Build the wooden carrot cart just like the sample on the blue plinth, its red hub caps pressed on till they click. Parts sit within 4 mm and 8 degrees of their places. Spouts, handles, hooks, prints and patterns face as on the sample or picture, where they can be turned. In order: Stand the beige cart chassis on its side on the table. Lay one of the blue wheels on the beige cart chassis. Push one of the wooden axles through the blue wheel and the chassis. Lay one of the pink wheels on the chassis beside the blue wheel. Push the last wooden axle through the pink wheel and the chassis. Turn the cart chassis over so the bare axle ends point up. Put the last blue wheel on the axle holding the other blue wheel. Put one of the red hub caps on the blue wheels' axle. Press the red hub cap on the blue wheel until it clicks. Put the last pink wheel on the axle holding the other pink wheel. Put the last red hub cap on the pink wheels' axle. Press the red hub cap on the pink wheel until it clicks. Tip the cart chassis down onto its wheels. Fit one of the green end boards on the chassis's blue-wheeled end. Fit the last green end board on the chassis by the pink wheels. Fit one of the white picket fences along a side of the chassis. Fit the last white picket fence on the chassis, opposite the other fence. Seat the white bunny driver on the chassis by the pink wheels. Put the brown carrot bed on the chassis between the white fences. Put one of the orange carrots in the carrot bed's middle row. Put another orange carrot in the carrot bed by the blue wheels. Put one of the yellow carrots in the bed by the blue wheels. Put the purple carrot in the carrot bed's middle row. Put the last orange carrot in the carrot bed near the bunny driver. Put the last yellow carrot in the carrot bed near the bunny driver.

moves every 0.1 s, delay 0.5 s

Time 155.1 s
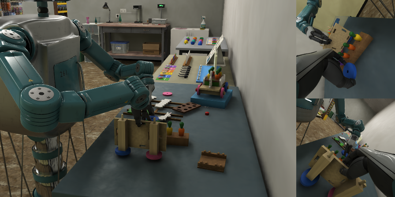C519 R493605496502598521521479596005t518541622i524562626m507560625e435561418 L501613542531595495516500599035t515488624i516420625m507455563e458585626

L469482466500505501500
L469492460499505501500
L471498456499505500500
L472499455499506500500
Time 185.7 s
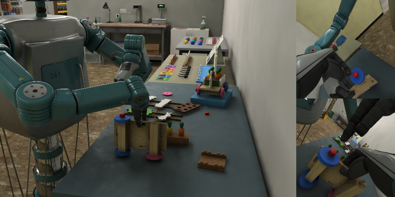C519 R493605495501598520521480596005t517540622i523561625m506559625e427562430 L477583497498600492523509597000t514460624i517450625m506456567e491577583

R502501499500498500500 Lt500495499 B497507493
R503501499500498500500 Lt501495499i500503499m500499500 B497508491
R503500499500498500500 B497509489
R503500498500497500500 Li500503499m500500498 B496510487
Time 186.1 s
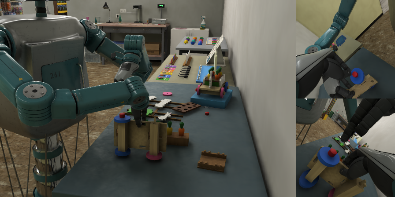C519 R493605495501598520521480596005t517540622i523561625m506559624e427562431 L477583497498600492523509597000t514461624i517450625m506457568e491577583

R503500497500497500500 B495512486
R503500498500497500500 B495513485
R504501498500497500500 B495513484
R505501497500496500500 B495514483
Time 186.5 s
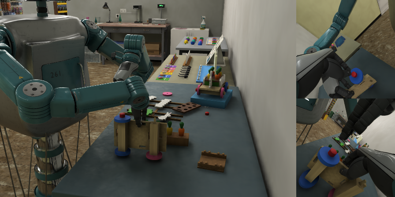C519 R493605496501598520521480596005t517540622i523561625m506559624e426562435 L476583498498600492526509596000t514460624i518449626m506456570e493577583

R504500496500496500500 B494515482
R504500497500496500500 B494515482
R504500498500496500500 B494515482
R505500497500497500500 B494515482
